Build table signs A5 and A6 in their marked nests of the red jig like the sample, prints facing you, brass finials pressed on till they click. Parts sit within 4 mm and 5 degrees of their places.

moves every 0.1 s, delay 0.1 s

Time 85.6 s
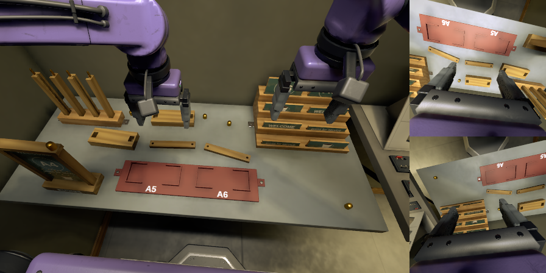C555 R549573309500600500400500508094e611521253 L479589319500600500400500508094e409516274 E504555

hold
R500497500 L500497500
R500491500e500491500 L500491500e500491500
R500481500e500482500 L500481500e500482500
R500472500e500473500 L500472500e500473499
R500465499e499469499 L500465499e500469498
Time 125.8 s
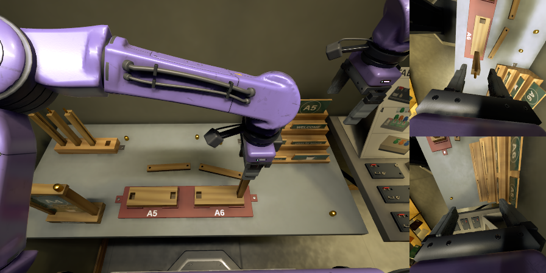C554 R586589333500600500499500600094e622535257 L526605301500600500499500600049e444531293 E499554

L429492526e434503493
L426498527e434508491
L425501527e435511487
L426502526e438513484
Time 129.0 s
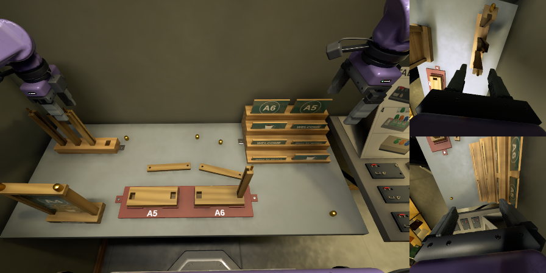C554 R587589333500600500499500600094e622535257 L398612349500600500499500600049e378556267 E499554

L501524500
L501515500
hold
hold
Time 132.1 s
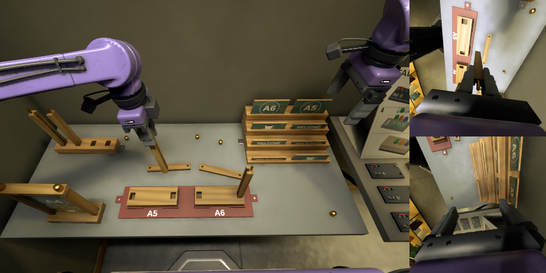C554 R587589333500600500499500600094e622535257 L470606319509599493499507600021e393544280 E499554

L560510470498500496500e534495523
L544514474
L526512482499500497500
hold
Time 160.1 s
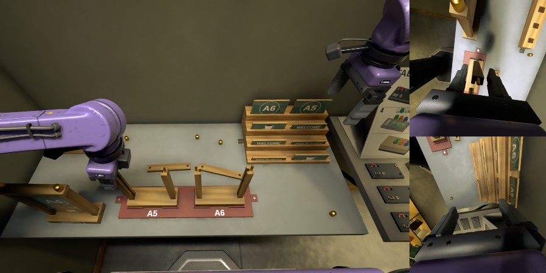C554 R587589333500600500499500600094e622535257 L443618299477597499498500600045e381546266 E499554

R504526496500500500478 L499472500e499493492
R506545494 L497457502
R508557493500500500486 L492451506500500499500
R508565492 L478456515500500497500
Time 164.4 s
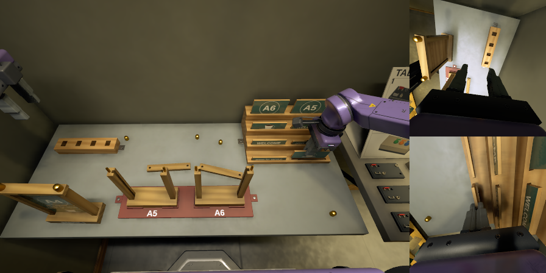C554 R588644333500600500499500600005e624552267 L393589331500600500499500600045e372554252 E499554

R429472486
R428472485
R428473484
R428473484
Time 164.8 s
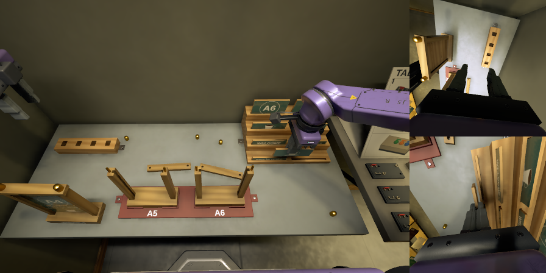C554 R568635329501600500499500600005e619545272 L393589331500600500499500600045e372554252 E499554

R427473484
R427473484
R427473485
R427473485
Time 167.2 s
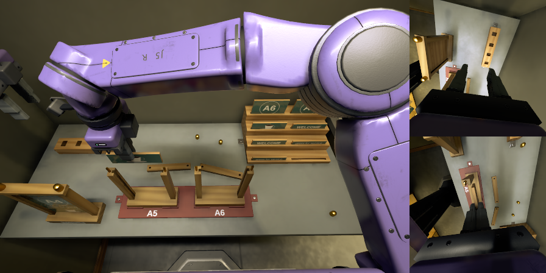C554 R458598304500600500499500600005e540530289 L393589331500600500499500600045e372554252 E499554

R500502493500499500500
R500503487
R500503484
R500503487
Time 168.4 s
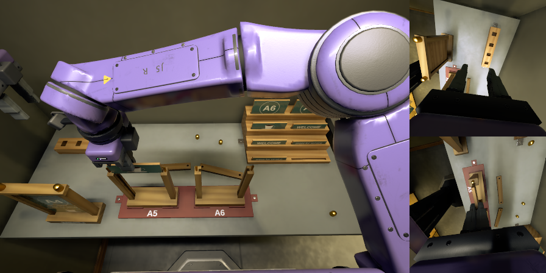C554 R458602299500600499498501600005e540531290 L393589331500600500499500600045e372554252 E499554

hold
R500514500
R500530500
R500550500e493519509
R500563500e490525511
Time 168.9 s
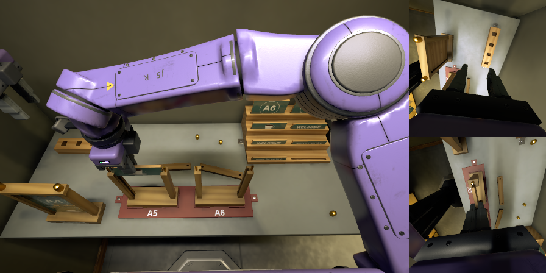C554 R458607299500600499498501600005e539532291 L393589331500600500499500600045e372554252 E499554

R500572500e488530511
R501575499
R501570499
R501562500
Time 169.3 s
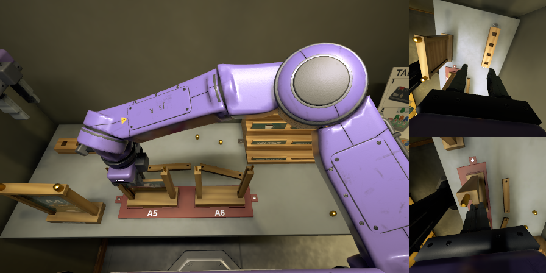C554 R458628299501600499498501600005e536541294 L393589331500600500499500600045e372554252 E499554

R500548500
R500534500
R500520499e499516505
R500511500501500500519e502513505
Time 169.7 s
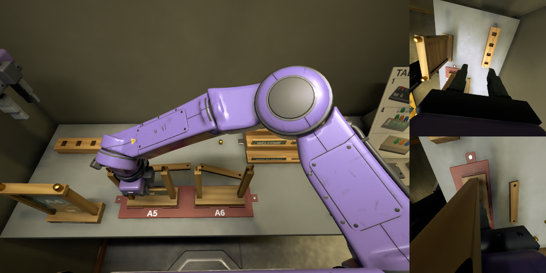C554 R458643299500600499498501600005e533550296 L393589331500600500499500600045e372554252 E499554

hold
hold
hold
hold
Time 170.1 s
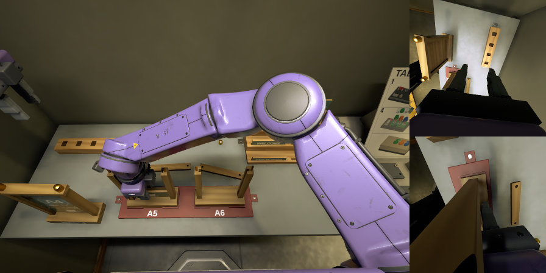C554 R458646299500600500498500600024e533554297 L393589331500600500499500600045e372554252 E499554

hold
R501485499
R501470500
R502454502
R504447507
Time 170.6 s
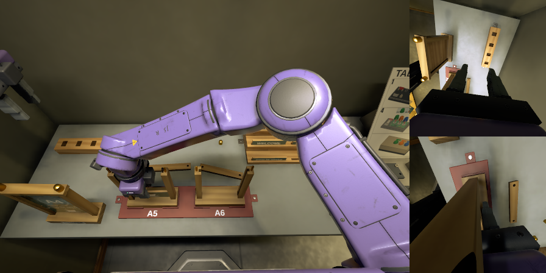C554 R458641299500600500498500600024e534552297 L393589331500600500499500600045e372554252 E499554

R511447520
R518451535
R526462549
R531474558
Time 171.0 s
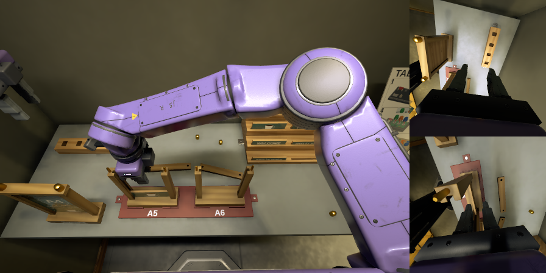C554 R461625305500600500498500600024e539544297 L393589331500600500499500600045e372554252 E499554

R535491562
R538505561
R546516552
R555521539e539505508
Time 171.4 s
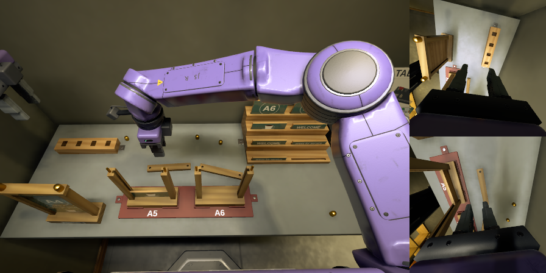C554 R471622323500600499498501600024e547543299 L393589331500600500499500600045e372554252 E499554

R564522523e550499505
R571521508
R574520499
R574520495500501500500
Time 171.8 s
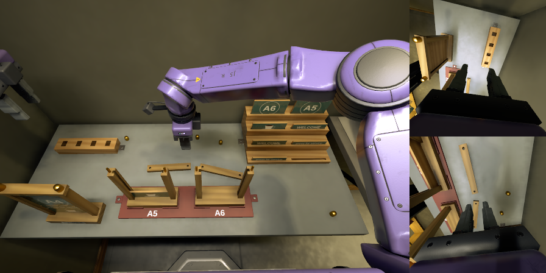C554 R491628331500600500498500600024e561544301 L393589331500600500499500600045e372554252 E499554

R574520494
R574521494
R574521493
R574521493
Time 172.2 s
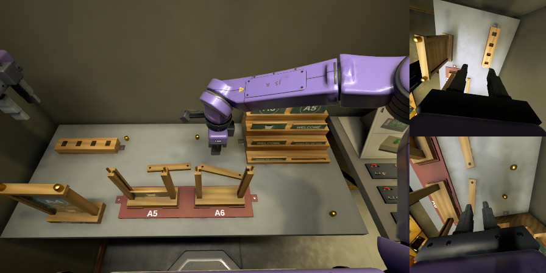C554 R513635329500600500499500600024e580544299 L393589331500600500499500600045e372554252 E499554

R574520493
R574520494
R573520494
R571520494
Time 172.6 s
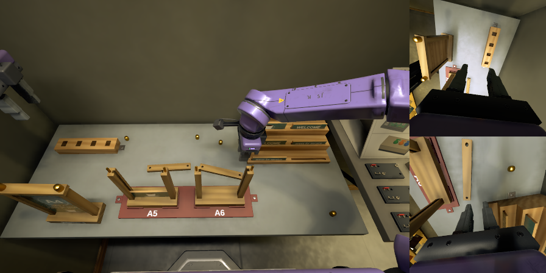C554 R536641328499600500499500600024e598545292 L393589331500600500499500600045e372554252 E499554

R562517495
R550514495
R533509497
hold
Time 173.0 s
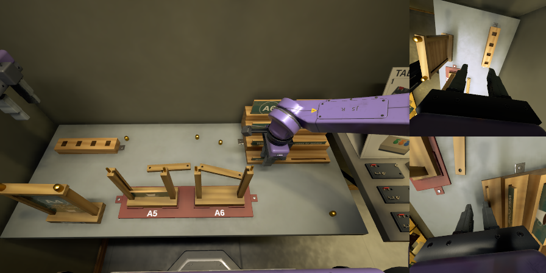C554 R554646326499600500499500600024e611548283 L393589331500600500499500600045e372554252 E499554

hold
hold
hold
hold
R500503511
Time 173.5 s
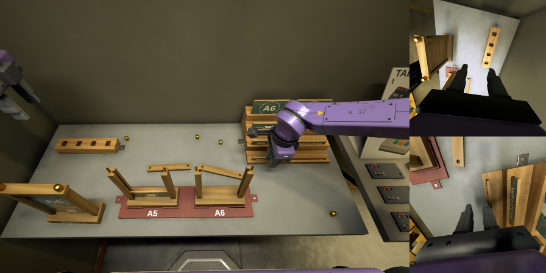C554 R557647326500600500499500600024e613548281 L393589331500600500499500600045e372554252 E499554

R500506521
R499512526
R499517523
R499521515
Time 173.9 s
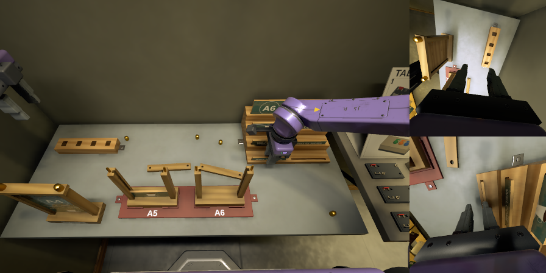C554 R557648330500600500499500600024e611549284 L393589331500600500499500600045e372554252 E499554

R500521508
R500517503
R500511501
R500505500
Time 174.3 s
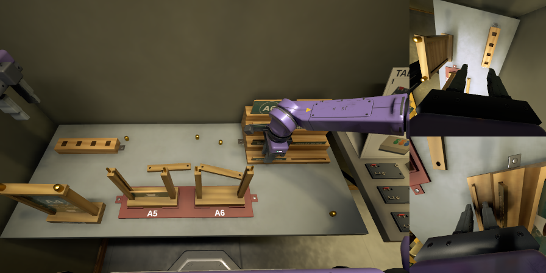C554 R557655334500600499499501600024e608553287 L393589331500600500499500600045e372554252 E499554

hold
hold
R500500500500500500476
R500500500
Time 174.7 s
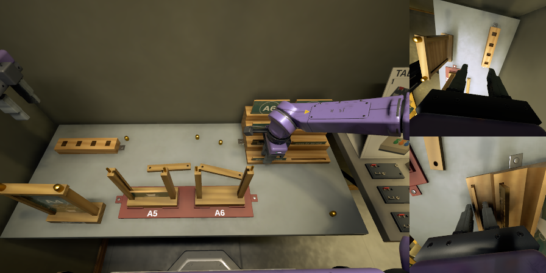C554 R557656334500600500499500600024e608553288 L393589331500600500499500600045e372554252 E499554

hold
hold
hold
hold
R499488499
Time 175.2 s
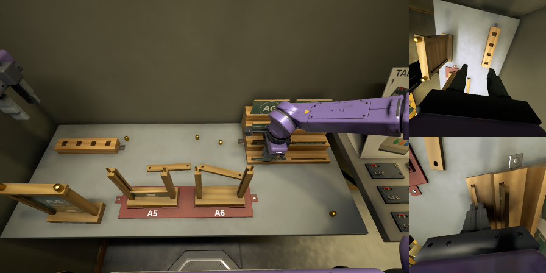C554 R557656334500600500499500600005e608553288 L393589331500600500499500600045e372554252 E499554

R495477498
R481468495
R466465490
R451465486
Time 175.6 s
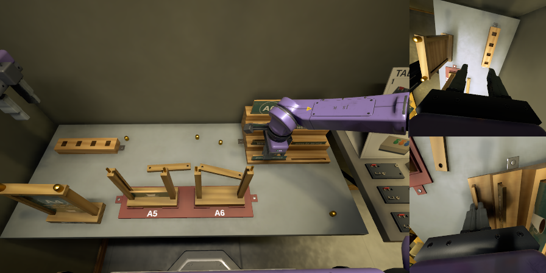C554 R555651334500600500499500600005e608551286 L393589331500600500499500600045e372554252 E499554

R443465484
R439465483500500500500
R438465482
R437465481e463480512
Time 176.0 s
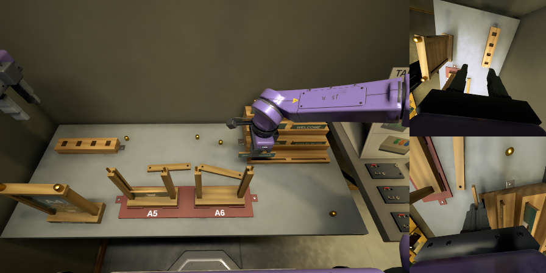C554 R540640329500600500499500600005e602545289 L393589331500600500499500600045e372554252 E499554

R437465481e461480511
R437465482
R437465482
R438465482
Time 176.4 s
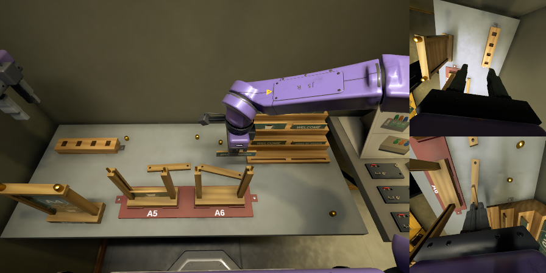C554 R521630324501600500499500600005e590539293 L393589331500600500499500600045e372554252 E499554

R438465482
R438465482
R437465482
R437465482
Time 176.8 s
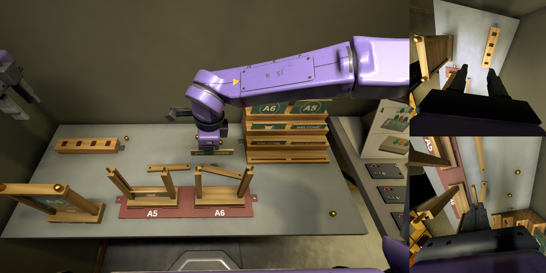C554 R502619319501600500499500600005e577535295 L393589331500600500499500600045e372554252 E499554

R437465482
R437467481
R436469481
R435475481
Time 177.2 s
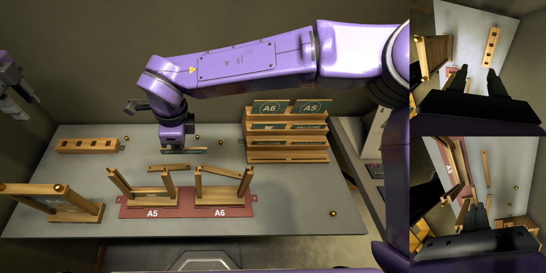C554 R483608313501600500499500600005e561532295 L393590331500600500499500600045e372554252 E499554

R436481480e443500487
R447491479
R462500478
R479504483
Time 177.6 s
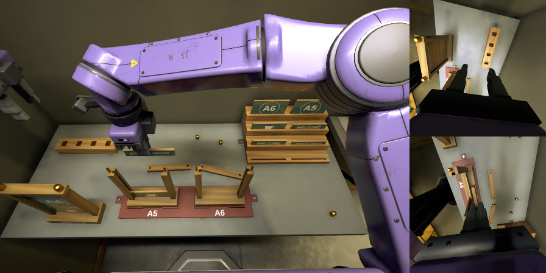C554 R463602308501600500499500600005e544532292 L393590331500600500499500600045e372554252 E499554

hold
hold
hold
hold
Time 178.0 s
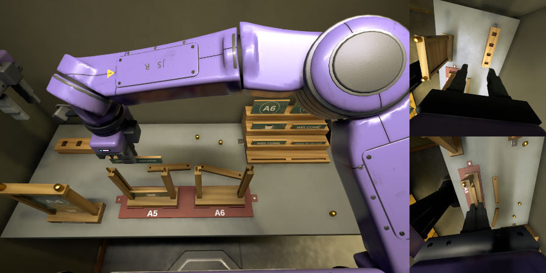C554 R458603303500600500499500600005e539532290 L393589331500600500499500600045e372554252 E499554

hold
R500502493499499500500
R501503487
R501503485
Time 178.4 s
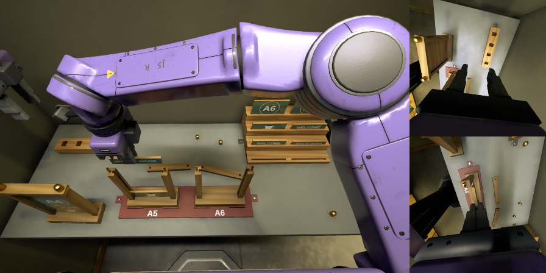C554 R458603303500600500499500600005e540532290 L393589331500600500499500600045e372554252 E499554

R501503487
R500503492
R500505496
R500507499
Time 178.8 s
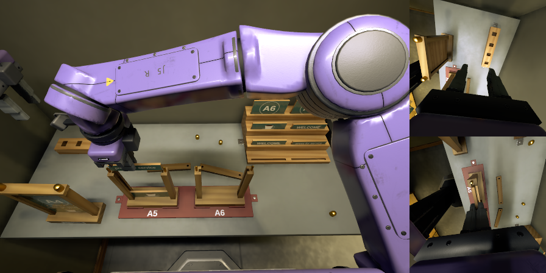C554 R458604299500600499498501600005e540532291 L393589331500600500499500600045e372554252 E499554

R500509500
hold
R500505499
hold
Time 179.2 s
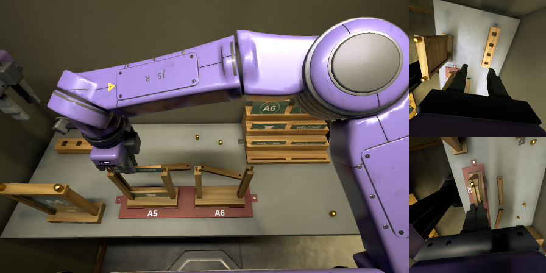C554 R458606299500600499498501600005e540533291 L393589331500600500499500600045e372554252 E499554

hold
R501500500
hold
R501502500
R500515500
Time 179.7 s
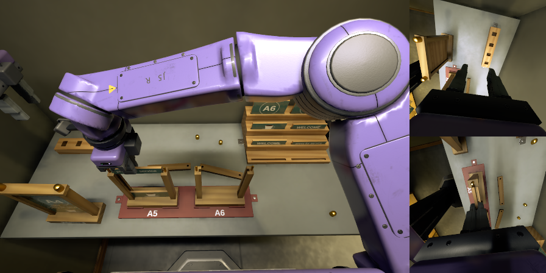C554 R458607299500600499498501600005e540533291 L393589331500600500499500600045e372554252 E499554

R500531500
R500551500
R500564500
R501567500e489530510
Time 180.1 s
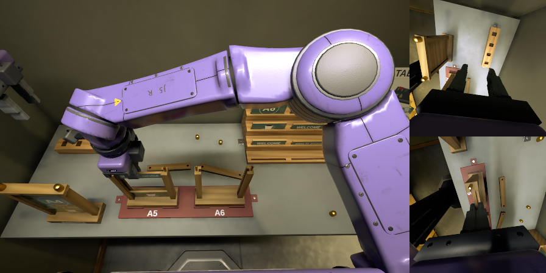C554 R458616299500600499498501600005e539537293 L393589331500600500499500600045e372554252 E499554

R501563499e489528508
R501550500
R500536500
R500522500
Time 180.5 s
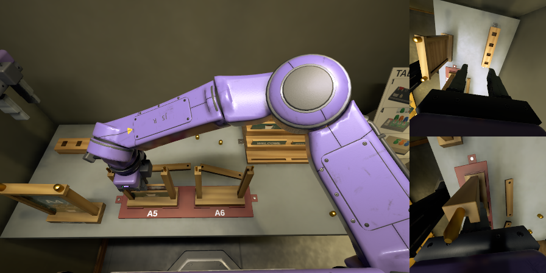C554 R458635299501600499498501600005e535546295 L393589331500600500499500600045e372554252 E499554

R500512500500500500519
hold
hold
hold
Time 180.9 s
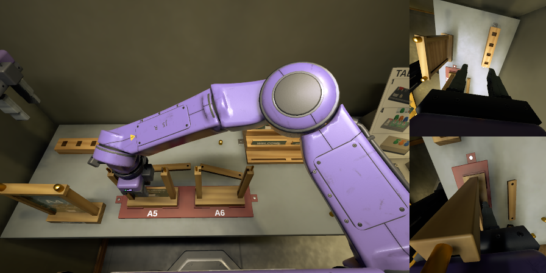C554 R458639299500600499498501600024e534549296 L393589331500600500499500600045e372554252 E499554

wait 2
R501485500
R501469500500500500503
R505451502
R510440504500500500507
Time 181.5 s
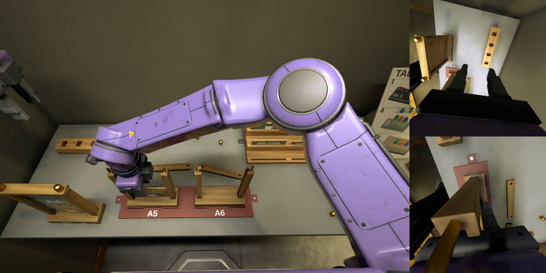C554 R458634299500600499498501600027e535547296 L393590331500600500499500600045e372554252 E499554

R515433506
R520429509500500500504
R525429512501500500500e532463489
R532434514e536465488
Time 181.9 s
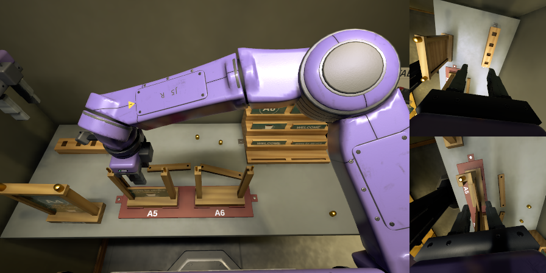C554 R463614301500600499498501600036e542537294 L393590331500600500499500600045e372554252 E499554

R544449519e544472491
R556467525e553481495
R566485530501500499500
R571497533
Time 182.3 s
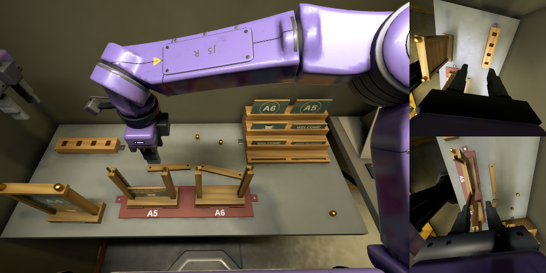C554 R475599307499600500498500600036e555528292 L393589331500600500499500600045e373554252 E499554

R572504533
R572507532501501499500
R572509532
R572510532
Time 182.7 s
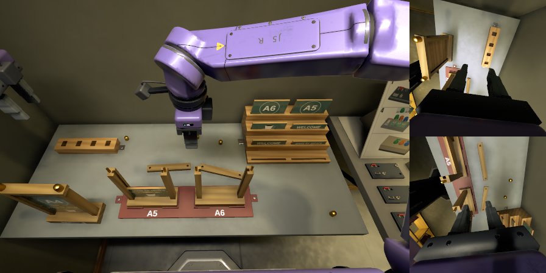C554 R497599317500600502498498600036e573527291 L393589331500600500499500600045e372554252 E499554

R573511533501500500500
R573511533501500500500
R573511533502500499500
R572510532
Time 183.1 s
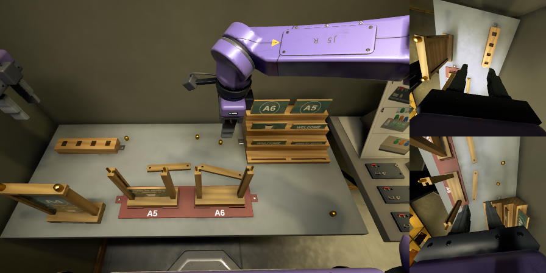C554 R518602327499600503499497600036e590530287 L393589331500600500499500600045e372554252 E499554

R572510532502500499500
R572510533
R573511533
R573511533501500499500
